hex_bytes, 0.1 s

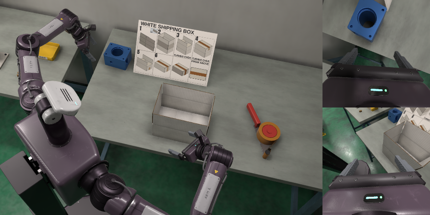R 119 1353 708, -57 59 58, 71 0 70, 110. L -325 1499 1332, 41 91 2, 6 0 -100, 109. Base. Camera 1639, 2 84 55, 100 -3 0

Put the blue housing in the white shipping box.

8047FF80480080080000080080080080080080001374D94C773
